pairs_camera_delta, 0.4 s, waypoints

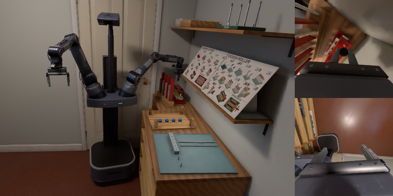R -613 -93 1269, -7 93 37, -96 5 -29, 110. L 346 -211 2089, -6 93 37, 80 -18 57, 26. Base. Camera 772, 7 -93 -37

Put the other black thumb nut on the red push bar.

R: rotation rx=+0.1 ry=+0.0 rz=+0.0 | L: position x=+0 y=+10 z=+4 grip=-7
